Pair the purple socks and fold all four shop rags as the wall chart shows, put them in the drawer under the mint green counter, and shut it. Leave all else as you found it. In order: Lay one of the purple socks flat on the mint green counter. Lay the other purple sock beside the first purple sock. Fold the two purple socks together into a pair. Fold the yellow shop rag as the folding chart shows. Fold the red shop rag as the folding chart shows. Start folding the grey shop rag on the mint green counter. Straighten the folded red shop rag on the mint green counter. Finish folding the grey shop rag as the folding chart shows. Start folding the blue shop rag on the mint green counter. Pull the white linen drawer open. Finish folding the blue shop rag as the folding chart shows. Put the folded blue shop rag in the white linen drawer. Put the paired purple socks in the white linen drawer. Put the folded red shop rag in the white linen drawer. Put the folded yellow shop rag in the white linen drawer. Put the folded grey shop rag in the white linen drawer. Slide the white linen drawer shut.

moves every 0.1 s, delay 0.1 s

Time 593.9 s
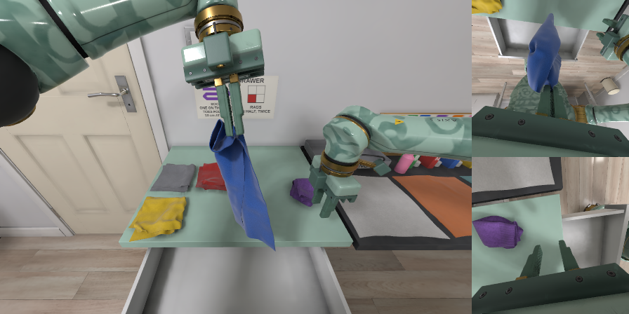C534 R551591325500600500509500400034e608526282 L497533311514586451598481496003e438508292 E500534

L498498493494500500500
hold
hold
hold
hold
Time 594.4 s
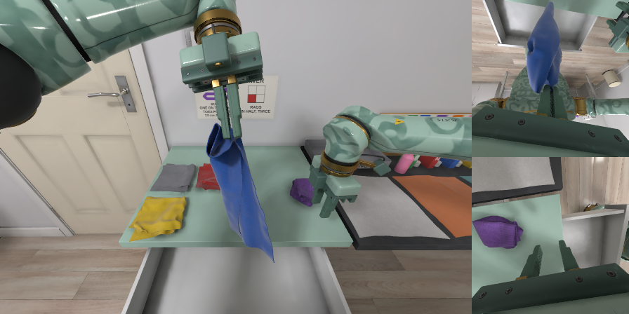C534 R551591325500600500509500400034e608526282 L497533308514581442598481497003e438508292 E500534

hold
hold
hold
hold
hold
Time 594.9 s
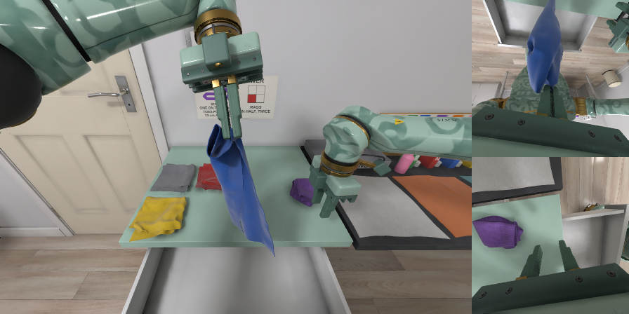C534 R551591325500600500509500400034e608526281 L497533308514581443598481497003e438508292 E500534

hold
hold
hold
hold
hold
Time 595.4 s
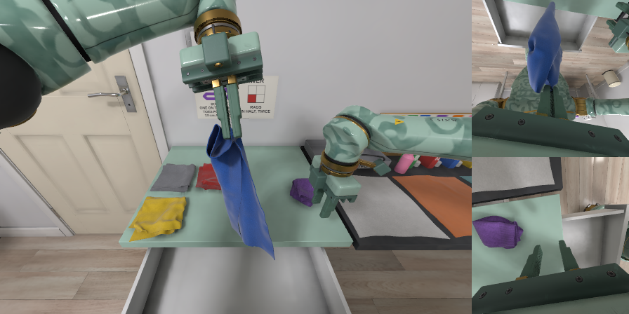C534 R551591325500600500509500400034e608526281 L497533308514581443598481497003e438508292 E500534

hold
hold
hold
hold
hold
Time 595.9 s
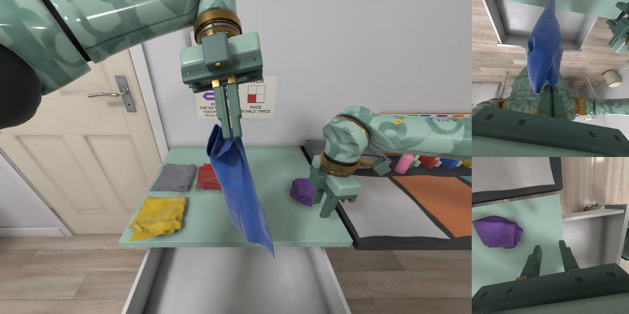C534 R551591325500600500509500400034e608526282 L497533308514581443598481497003e438508292 E500534

hold
hold
hold
hold
hold
